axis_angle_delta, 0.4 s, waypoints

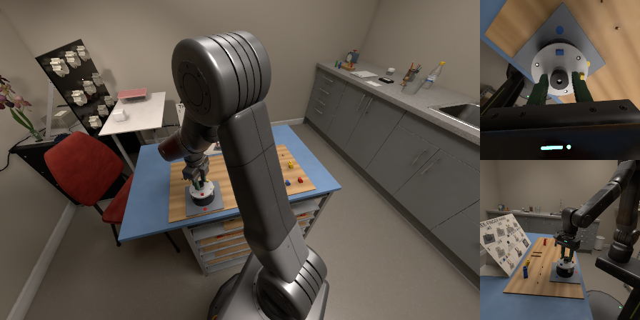R 211 427 111, 0 -1 -100, 99 17 0, 38. Base. Head 31 43. Camera -99 46 675, 62 38 -68, 52 -85 0

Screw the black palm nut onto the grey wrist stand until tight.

position: 0.0 0.0 0.0; rotation: 0.00 0.01 1.00 55.1
base: 0.0 0.0 0.0
